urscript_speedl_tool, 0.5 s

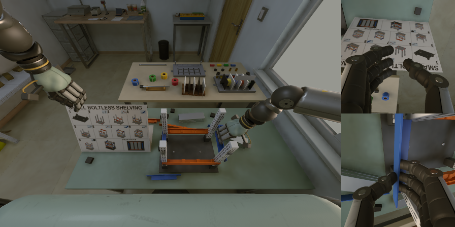R 265 547 269, -31 95 1, -95 -31 -8, 0, tips 0 -9 144, 23 8 146, 0 5 146, -23 3 145. L -370 326 302, 0 100 0, -100 0 2, 17, tips 0 18 145, 23 -16 146, 0 -16 147, -23 -16 146. Base. Head 0 52. Camera 1445, 0 79 62, 100 0 0

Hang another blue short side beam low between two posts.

speedl(in_tool([0.000, -0.001, 0.000, 0.00, 0.00, 0.00]), a=5) # right
rq_move(255) # right
set_thumb([0.000, 0.000, 0.000]) # right
set_index([0.000, 0.000, 0.000]) # right
set_middle([0.000, 0.000, 0.000]) # right
set_ring([0.000, 0.000, 0.000]) # right
speedl(in_tool([0.000, -0.001, 0.000, 0.00, 0.00, 0.00]), a=5) # left
rq_move(221) # left
set_thumb([0.000, 0.000, 0.000]) # left
set_index([0.000, 0.000, 0.000]) # left
set_middle([0.000, 0.000, 0.000]) # left
set_ring([0.000, 0.000, 0.000]) # left
set_base([0.000, -0.001, -0.003])
set_head([0.00, 0.00])
